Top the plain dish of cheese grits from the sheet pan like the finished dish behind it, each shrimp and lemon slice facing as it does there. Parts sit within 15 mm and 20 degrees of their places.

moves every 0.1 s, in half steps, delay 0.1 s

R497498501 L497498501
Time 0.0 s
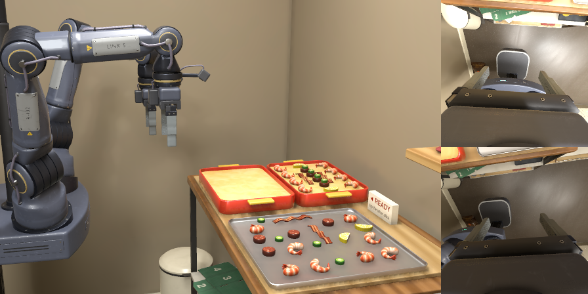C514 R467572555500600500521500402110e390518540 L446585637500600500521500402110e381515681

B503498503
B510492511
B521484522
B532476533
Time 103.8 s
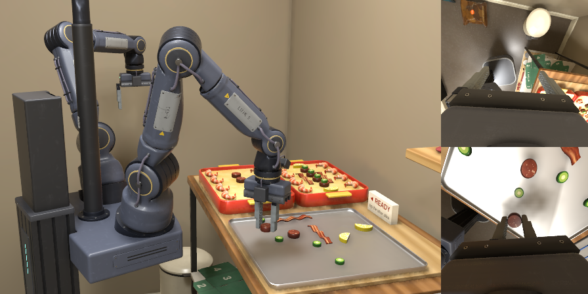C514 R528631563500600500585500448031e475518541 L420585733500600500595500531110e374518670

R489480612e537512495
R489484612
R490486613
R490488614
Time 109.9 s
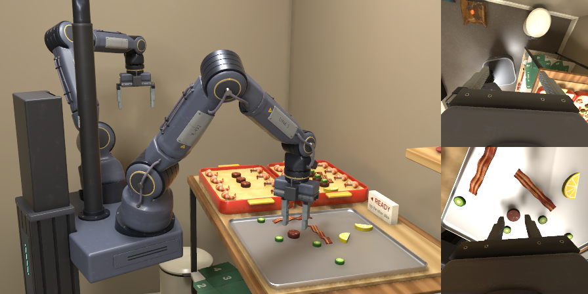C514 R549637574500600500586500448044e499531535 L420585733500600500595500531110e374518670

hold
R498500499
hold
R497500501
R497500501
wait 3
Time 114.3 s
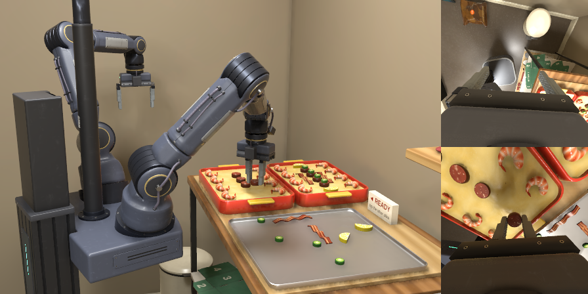C514 R525627637500600499585500448031e513535565 L420585733500600500595500531110e374518670

R487530529e521522529
R495536513
R498532504
R498522499
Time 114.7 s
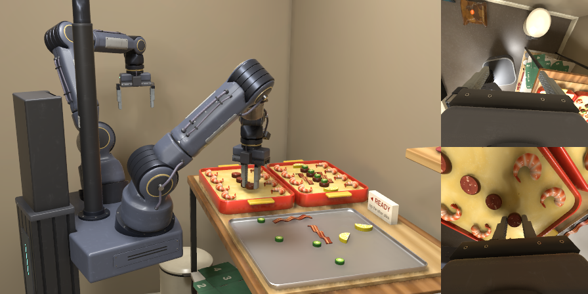C514 R523633643500600499585500448031e517539573 L420585733500600500595500531110e374518670

hold
R499502497
hold
hold
R499498497500500500507
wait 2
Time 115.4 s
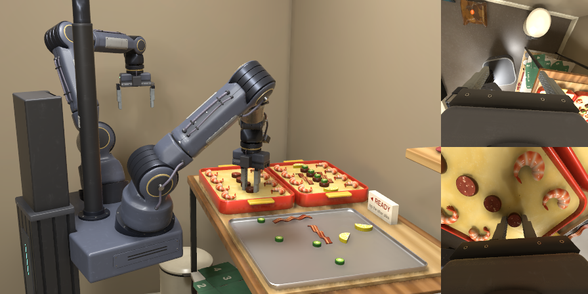C514 R523636643500600500585500448031e518540574 L420585733500600500595500531110e374518670

hold
hold
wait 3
R500478496
R501456489
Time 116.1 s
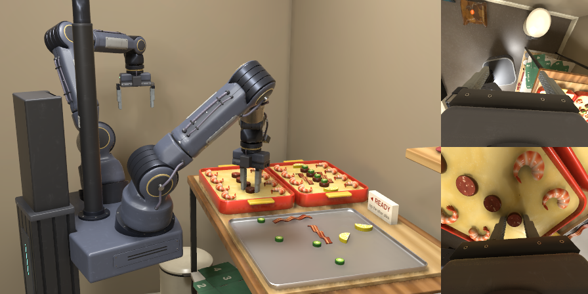C514 R523636643500600500585500448038e518540574 L420585733500600500595500531110e374518670

R505454464
R512466434
R518478401
R522486381e456470407
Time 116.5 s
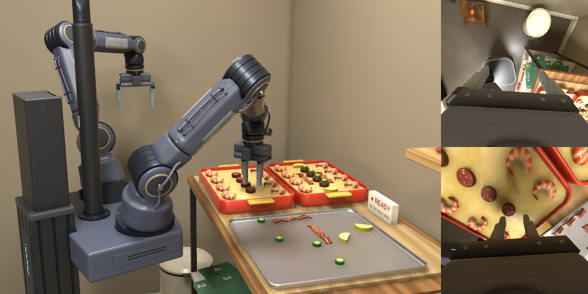C514 R524628636500600500585500448038e513535566 L420585733500600500595500531110e374518670

R523496374
R523502370500500500500
R522508372
R523512370
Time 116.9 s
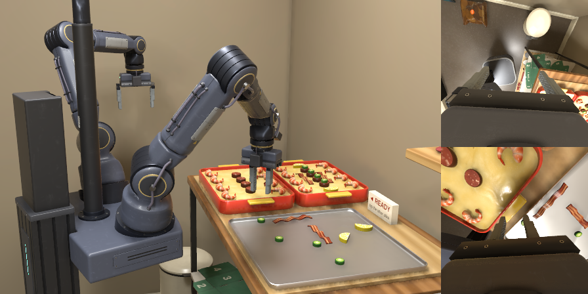C514 R529626611500600500585500448038e503529548 L420585733500600500595500531110e374518670

R523516370
R523520374
R520526384
R518530401
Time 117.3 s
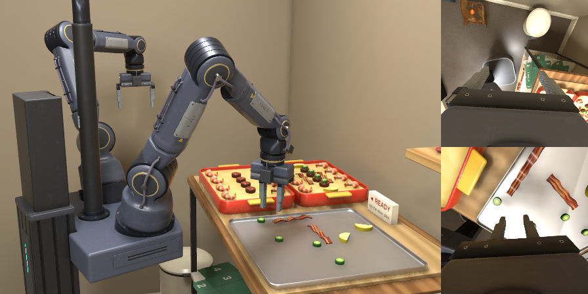C514 R534630584500600500585500448038e490524539 L420585733500600500595500531110e374518670

R513530428
R506526454
R501514480
R499504493
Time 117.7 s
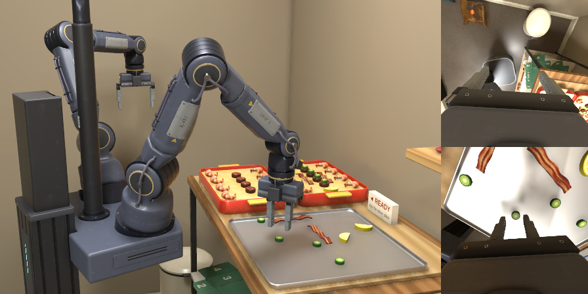C514 R537636569500600500585500448038e489525537 L420585733500600500595500531110e374518670

hold
hold
R499516497500500500496
R498534495e523518487
R498534495e524518488
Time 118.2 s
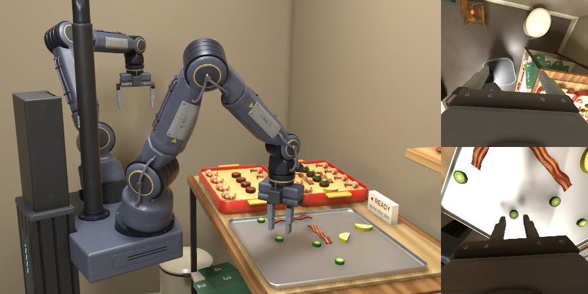C514 R538638567500600500585500448038e490525536 L420585733500600500595500531110e374518670

R499522497e515512492
R498508499
hold
hold
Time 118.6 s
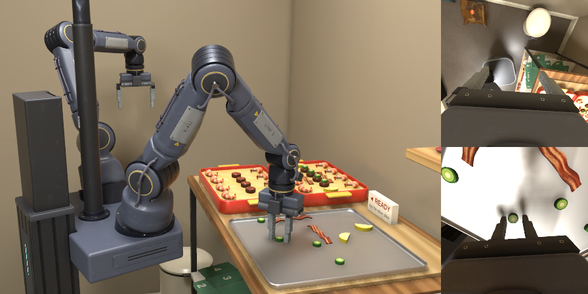C514 R537643567500600500586500448034e494528534 L420585733500600500595500531110e374518670

hold
R498500499501500498485
hold
R498500499500500500500
hold
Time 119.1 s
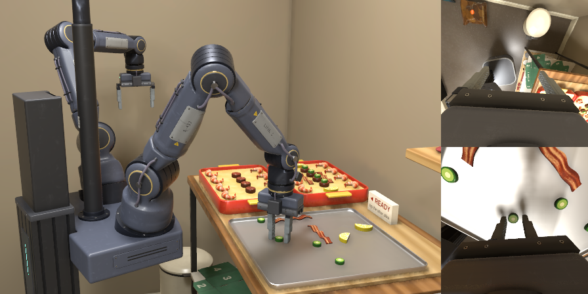C514 R537643567500600500586500448034e493528534 L420585733500600500595500531110e374518670

hold
hold
hold
hold
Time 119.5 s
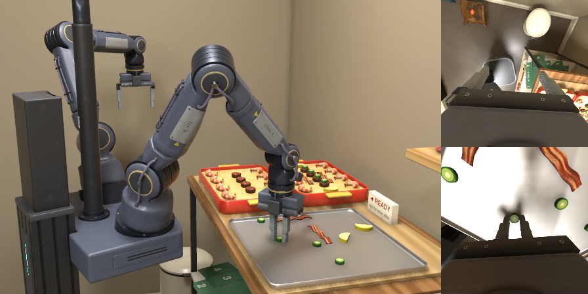C514 R537643567500600500586500448021e494528534 L420585733500600500595500531110e374518670

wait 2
R499474502
R498450508
R491444529
R485454553
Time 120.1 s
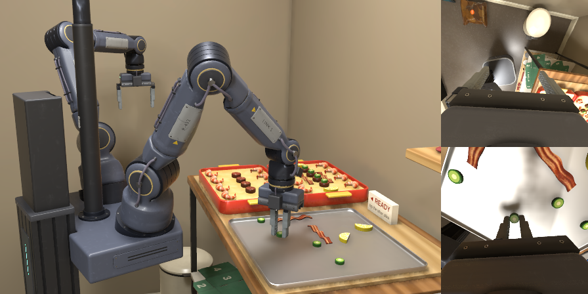C514 R537638568500600500585500448020e490526535 L420585733500600500595500531110e374518670

R481462583
R479468600
R477472608
R475476607
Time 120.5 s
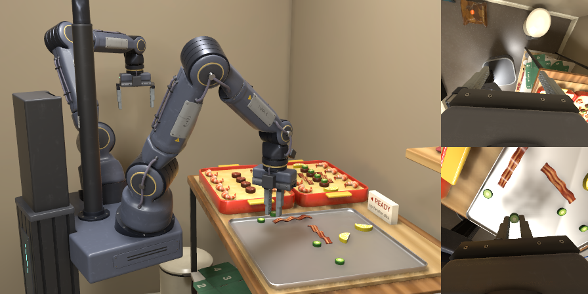C514 R534630583500600500586500448020e490524539 L420585733500600500595500531110e374518670

R474478610
R476482610e556520536
R476484610e558524544
R477486608
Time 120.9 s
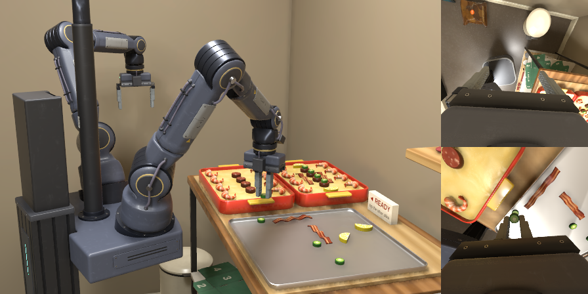C514 R529626606500600500586500448020e499527546 L420585733500600500595500531110e374518670

R474486609
R474488609
R474490609
R476492610
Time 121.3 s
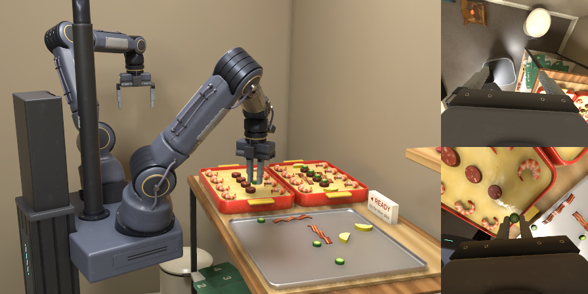C514 R525623629500600500585500448020e509532559 L420585733500600500595500531110e374518670

R478494606e529530587
R476496610e524534592
R476498605e512534592
R475502607e503534597
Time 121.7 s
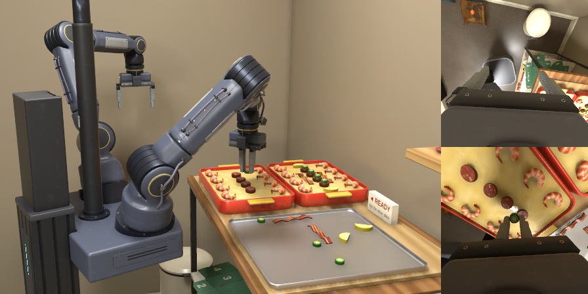C514 R520622652500600500585500448020e515538578 L420585733500600500595500531110e374518670

R477506603e497536596
R479510595e492538588
R483516575e491534572
R486522556e493530555
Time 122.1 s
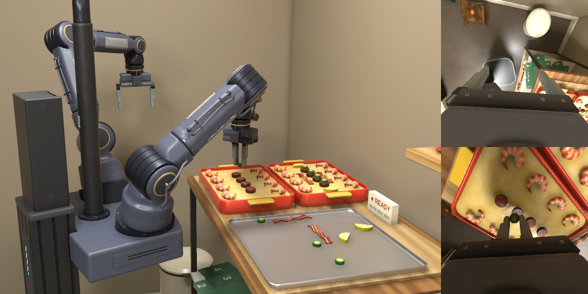C514 R515623673500600499585500448020e515545597 L420585733500600500595500531110e374518670

R494528529e499524531
R498536512
R499532502
R499520497
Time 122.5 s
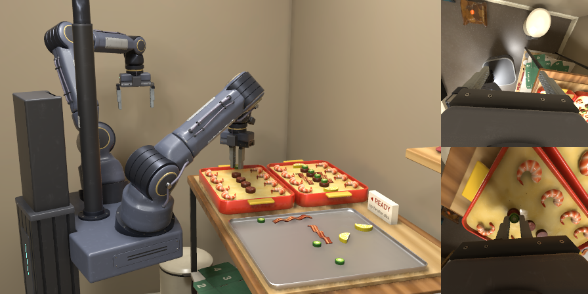C514 R514629682500600500585500448020e514551606 L420585733500600500595500531110e374518670

R499510497
hold
R499498497
hold
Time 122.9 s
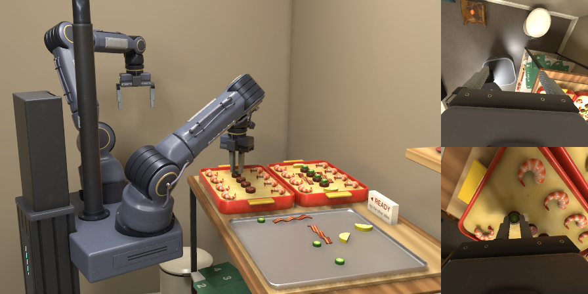C514 R513632682500600500586500448020e515552607 L420585733500600500595500531110e374518670

hold
hold
hold
R500498496
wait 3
R501498498500500500513
hold
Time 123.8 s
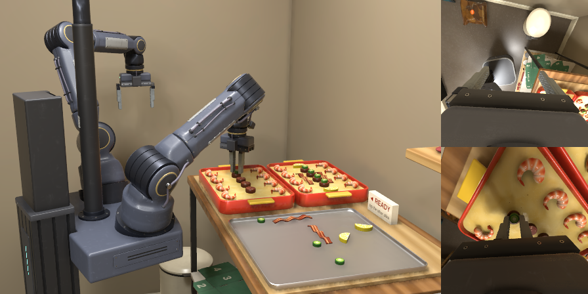C514 R514632682500600500586500448020e515552606 L420585733500600500595500531110e374518670

R499500497
hold
hold
hold
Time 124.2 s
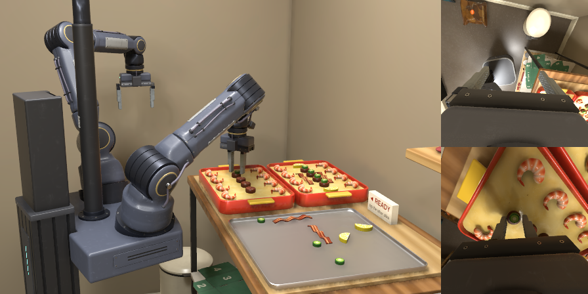C514 R514633682500600500586500448033e515552606 L420585733500600500595500531110e374518670

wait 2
R506482480
R514466460
R528464425
R538476398
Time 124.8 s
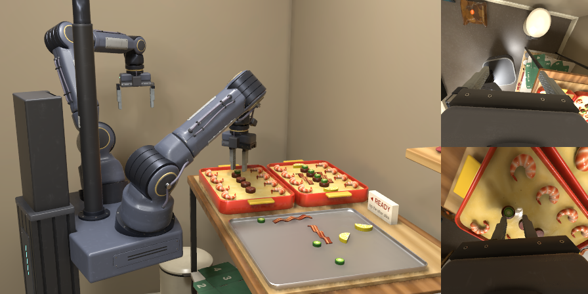C514 R516628677500600500586500448033e515549602 L420585733500600500595500531110e374518670

R546484379e517464391
R547490376e510470390
R547496376e500472394
R548500374e489474397
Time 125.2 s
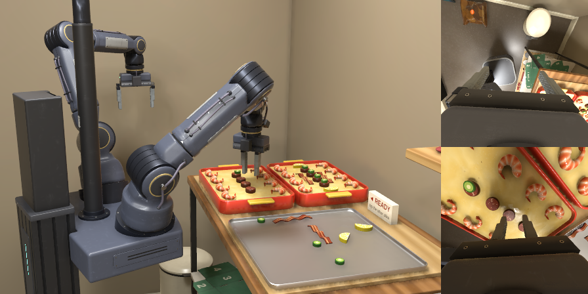C514 R525626652500600500586500448033e518541581 L420585733500600500595500531110e374518670

R547504371e482476400
R547506373e477480406
R546508375
R547510373
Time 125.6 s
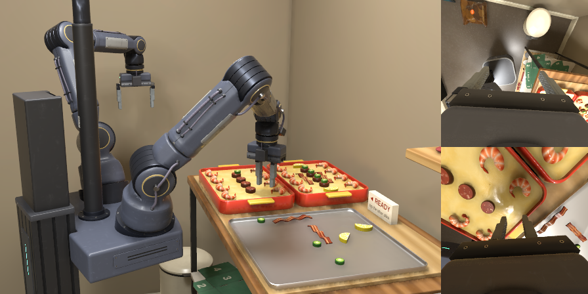C514 R535627626500600500586500448033e514536560 L420585733500600500595500531110e374518670

R548512374
R547512376
R546512378
R547512376e473498448
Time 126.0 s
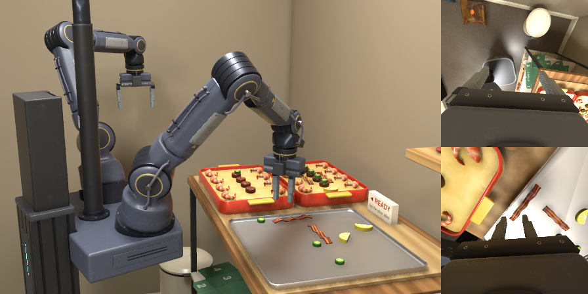C514 R545629600500600500586500448033e507533545 L420585733500600500595500531110e374518670

R548512374e478502452
R546512378e481504458
R546514375e486508463
R547514371e490514463
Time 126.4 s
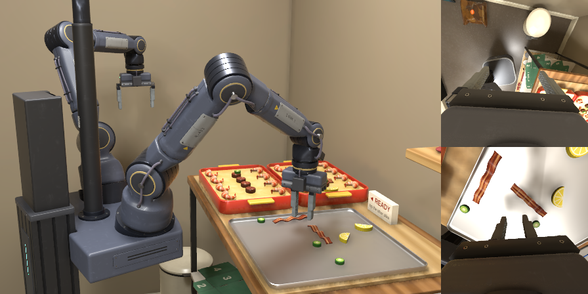C514 R555632575500600500586500448033e502533536 L420585733500600500595500531110e374518670

R546512375e496518464
R546510378
R542510386
R534510405
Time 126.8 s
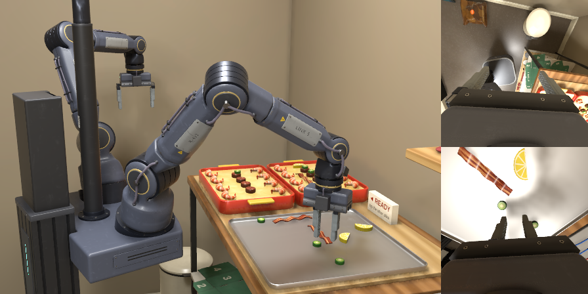C514 R565635549500600500586500448033e501536528 L420585733500600500595500531110e374518670

R525508432
R515506458
R506502480
hold
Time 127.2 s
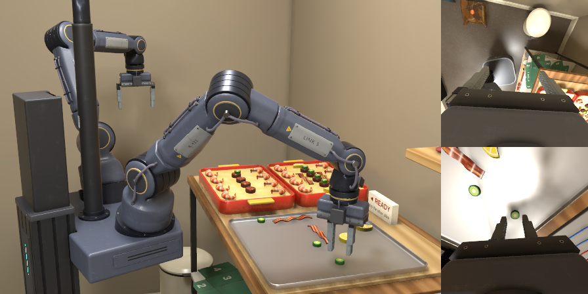C514 R570637536500600500586500448033e502541524 L420585733500600500595500531110e374518670

hold
hold
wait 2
R499498502
R498498504
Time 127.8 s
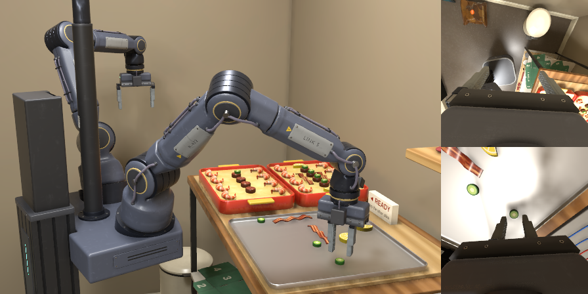C514 R570637536500600500586500448033e502541524 L420585733500600500595500531110e374518670

R496498503
hold
hold
hold
R498518499
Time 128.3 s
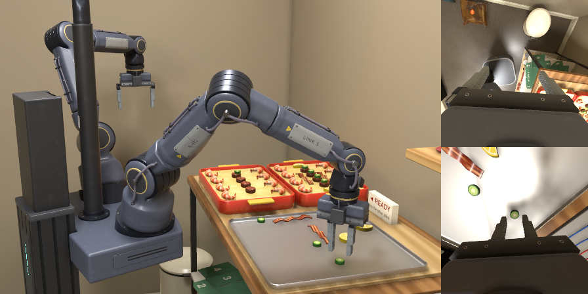C514 R570637536500600500586500448033e502541524 L420585733500600500595500531110e374518670

R499534497
R499534497
R498520499
R497508501
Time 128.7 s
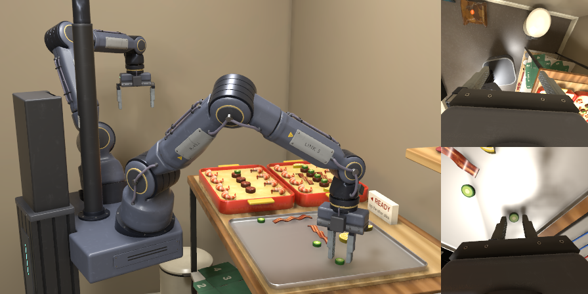C514 R570642536500600500586500448033e504543523 L420585733500600500595500531110e374518670

hold
hold
hold
R498498499500502500485
hold
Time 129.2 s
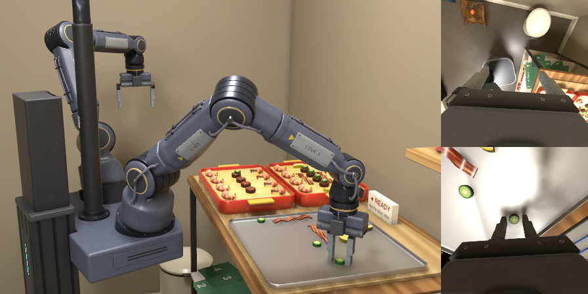C514 R570643536500600500585500448033e505543523 L420585733500600500595500531110e374518670

hold
hold
hold
hold
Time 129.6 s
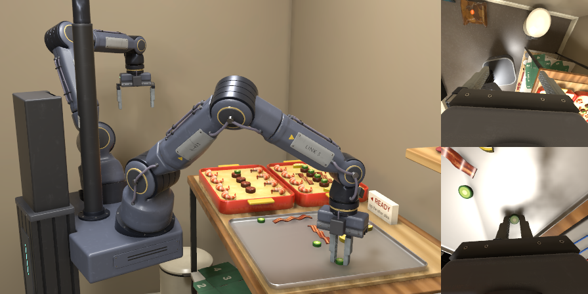C514 R570643536500600500585500447020e505543523 L420585733500600500595500531110e374518670

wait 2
R496474503
R494452508
R487442529e477470510
R477454553
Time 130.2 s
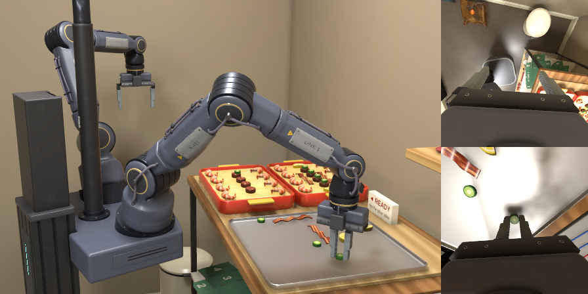C514 R570639536500600500585500447020e503541524 L420585733500600500595500531110e374518670

R465462579
R459466598
R457472604
R457476604
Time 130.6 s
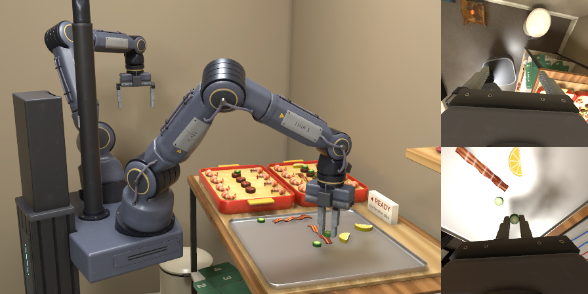C514 R564630552500600500585500447020e499534529 L420585733500600500595500531110e374517670

R457480604
R457482604e501490523
R457484604e507496522
R455484607e514498525
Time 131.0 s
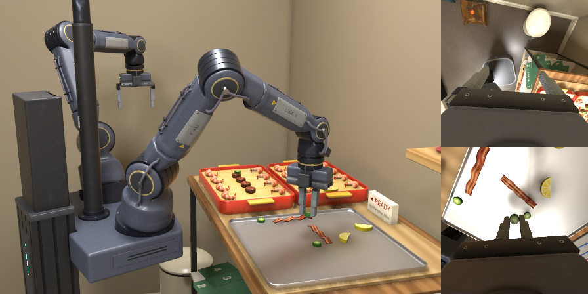C514 R555626573500600500585500447020e498530535 L420585733500600500595500531110e374518670

R455486607e520500531
R456488606e525504534
R455490607e530508538
R456490606e532510542
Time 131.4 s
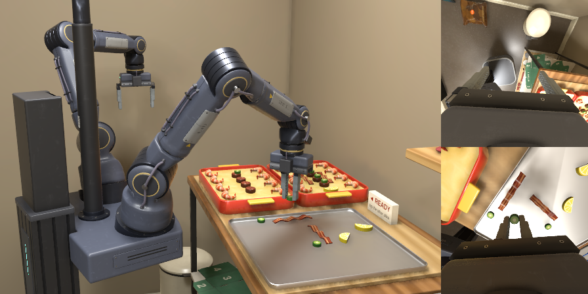C514 R546624596500600500585500447020e502530541 L420585733500600500595500531110e374518670

R456490606
R457492604
R457494604
R456496606
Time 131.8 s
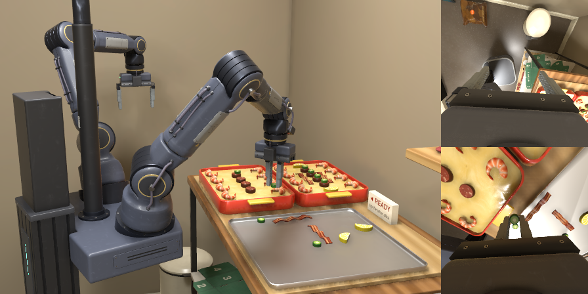C514 R537622618500600500585500447020e509533552 L420585733500600500595500531110e374518670

R457498604
R456498606e529524578
R456500606e524526583
R457502604e517528588
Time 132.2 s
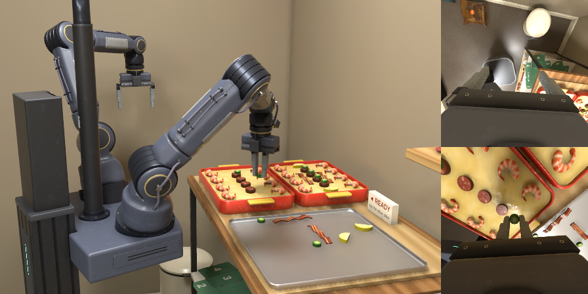C514 R529621640500600500585500447020e515536568 L420585733500600500595500531110e374518670

R459506598
R460512592
R467518575
R477522553
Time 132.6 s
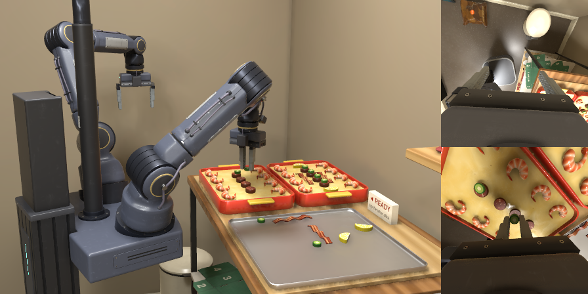C514 R520623661500600499585500447020e517542586 L420585733500600500595500531110e374518670

R487530529
R494538511
R499532502
R501522498
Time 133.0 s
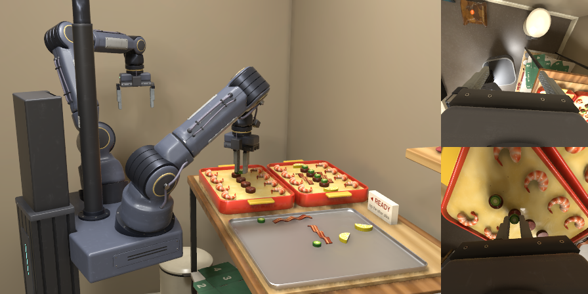C514 R517629669500600500585500447020e517546595 L420585733500600500595500531110e374518670

hold
hold
hold
hold
hold
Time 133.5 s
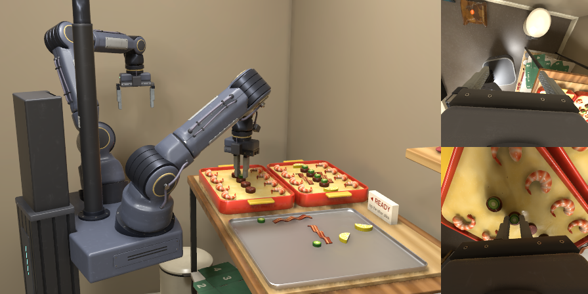C514 R517632669500600500585500447020e518547595 L420585733500600500595500531110e374518670

hold
R500500496
hold
hold
R499498497
hold
R499498497500500500513
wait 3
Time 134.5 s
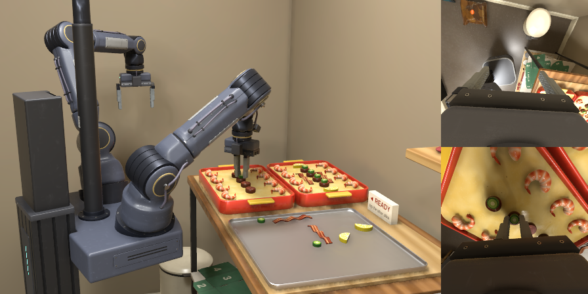C514 R517632669500600500585500447020e518547595 L420585733500600500595500531110e374518670

hold
hold
hold
hold
R500476496e500496491
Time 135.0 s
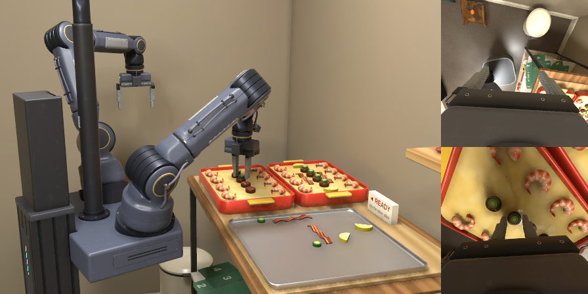C514 R517632669500600500585500447033e518547595 L420585733500600500595500531110e374518670

R502456488e499486481
R512454464
R525468436
R538482407
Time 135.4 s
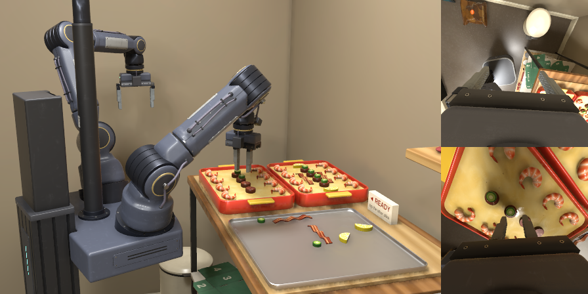C514 R519625664500600500585500447033e517544591 L420585734500600500595500531110e374517670

R543490389
R546498379e493476397
R548502378e488480399
R550508375e481482404
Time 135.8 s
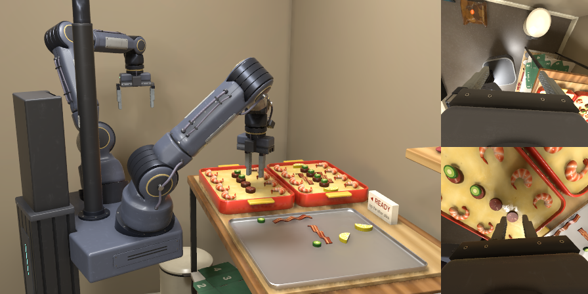C514 R528624642500600500585500447033e516538572 L420585733500600500595500531110e374518670

R549512377e474482412
R548516378e471486422
R547516380e469488430
R547518380e468490436
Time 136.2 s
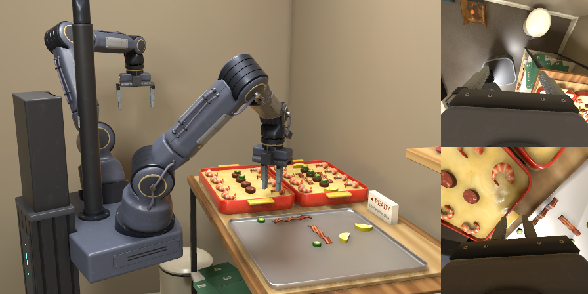C514 R538627616500600500585500447033e511535553 L420585733500600500595500531110e374518670

R547518380e471492444
R546520378e472496449
R548520378e477500454
R549520377e480504456
